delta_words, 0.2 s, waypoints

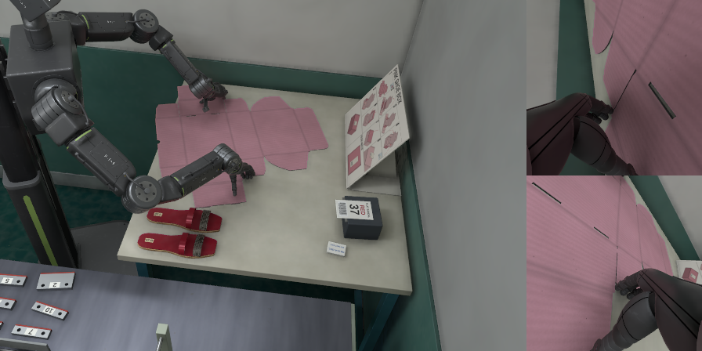R -11 1229 1163, 16 97 -18, 32 12 94, 81, tips 13 -10 103, 17 89 104, 3 90 105, -11 90 102, -24 88 86. L -139 1231 1643, -32 79 52, -88 -4 -48, 81, tips 13 10 103, 18 -90 104, 3 -90 105, -11 -90 102, -24 -88 86. Base. Camera 2045, 4 71 70, 100 -6 0

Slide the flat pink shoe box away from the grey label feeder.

R left 49 down 1 away 4 tipaway 0t500500500i502500500m500500500 L left 45 down 1 away 5 tipaway 0t500500500i500503501 B500500500
